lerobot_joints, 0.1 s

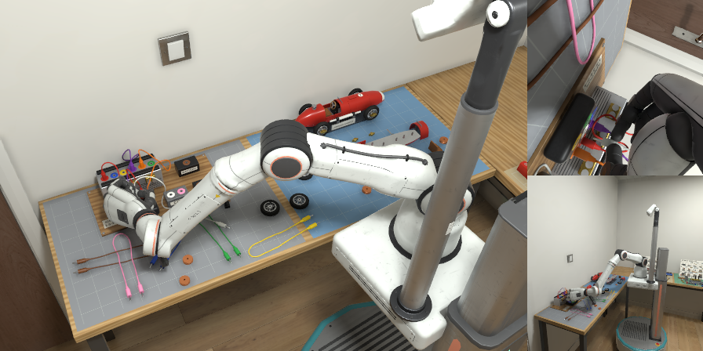R joints -58 66 74 93 -67 -103, 664 499 83, 75 -59 -30, 60 80 -5, 0, tips 24 52 154, 26 78 157, 9 63 94, -14 59 84, -30 58 76. Torso joints 579. Base. Camera -434 764 1269, 58 -36 -73, -54 -84 -1
{"j1.pos": -58.0, "j2.pos": 65.6, "j3.pos": 73.9, "j4.pos": 93.1, "j5.pos": -67.3, "j6.pos": -103.3, "grip.pos": 0, "thumb_x.pos": 24.2, "thumb_y.pos": 51.5, "thumb_z.pos": 154.4, "index_x.pos": 26.4, "index_y.pos": 78.0, "index_z.pos": 156.8, "middle_x.pos": 9.1, "middle_y.pos": 63.1, "middle_z.pos": 94.4, "ring_x.pos": -13.8, "ring_y.pos": 59.4, "ring_z.pos": 84.0, "little_x.pos": -30.3, "little_y.pos": 57.6, "little_z.pos": 76.2, "t1.pos": 579.1, "forward.pos": 0.0, "left.pos": 0.0, "turn_left.pos": 0.0}

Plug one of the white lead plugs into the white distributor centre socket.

{"j1.pos": -58.0, "j2.pos": 66.5, "j3.pos": 73.6, "j4.pos": 92.5, "j5.pos": -67.1, "j6.pos": -102.5, "grip.pos": 0, "thumb_x.pos": 25.4, "thumb_y.pos": 54.8, "thumb_z.pos": 153.1, "index_x.pos": 27.2, "index_y.pos": 74.0, "index_z.pos": 154.7, "middle_x.pos": 9.1, "middle_y.pos": 62.1, "middle_z.pos": 95.4, "ring_x.pos": -14.0, "ring_y.pos": 59.1, "ring_z.pos": 84.2, "little_x.pos": -29.8, "little_y.pos": 57.5, "little_z.pos": 76.6, "t1.pos": 579.2, "forward.pos": 0.0, "left.pos": 0.0, "turn_left.pos": 0.0}
